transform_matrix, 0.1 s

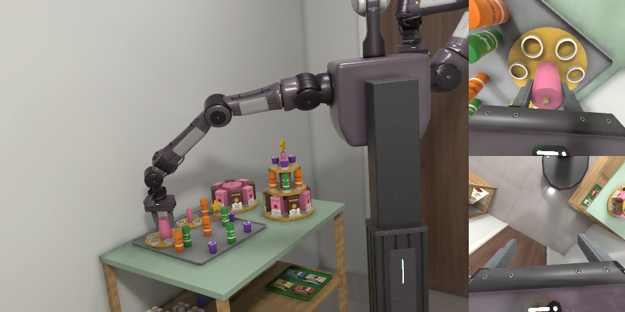R 375 -237 522, 0 0 -100, 0 100 0, 110. L 211 780 68, 21 -4 -98, 22 98 0, 47. Base. Camera -1534 467 730, 97 1 -23, -1 -99 -10
right matrix: -1.000 0.001 -0.002 0.375 0.001 1.000 -0.001 -0.237 0.002 -0.001 -1.000 0.522; gripper: 0.110
left matrix: -0.953 0.222 0.208 0.211 0.217 0.975 -0.044 0.780 -0.212 0.003 -0.977 0.068; gripper: 0.047
base: 0.000 0.000 0.000

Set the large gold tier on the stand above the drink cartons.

right matrix: -1.000 0.001 -0.002 0.375 0.001 1.000 -0.002 -0.237 0.002 -0.002 -1.000 0.522
left matrix: -0.953 0.222 0.207 0.212 0.218 0.975 -0.044 0.780 -0.212 0.003 -0.977 0.068; gripper: 0.037
base: 0.000 0.000 0.001
